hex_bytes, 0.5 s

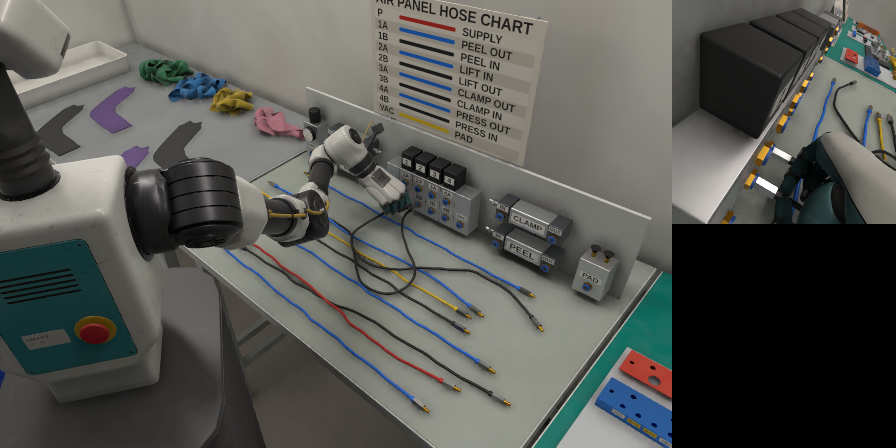R 93 825 1068, 17 97 19, 74 0 -67, 0, tips 17 37 106, 19 53 108, 7 45 64, -10 43 57, -22 42 51. Base. Camera 854, -5 63 78, 100 7 0

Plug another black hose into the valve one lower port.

7C57B47688108047C5E627EF70185B7CC91085D7F77FB83480B7E983F80A7DA8628037FC801
